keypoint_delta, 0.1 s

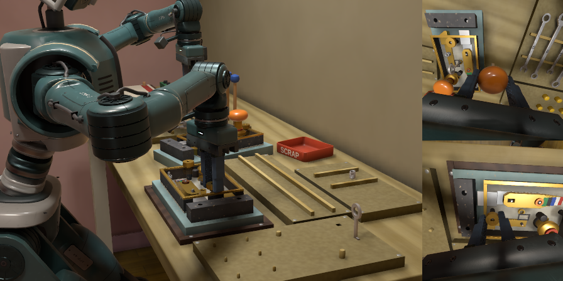R -10 406 1118, 0 100 0, -56 -1 83, 23. L -65 312 1610, -1 100 0, -32 0 95, 51. Base. Camera 460, -1 27 96, 100 3 0

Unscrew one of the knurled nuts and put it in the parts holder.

R500500500502500516496500482 L500499500503500490497500509 B500500500
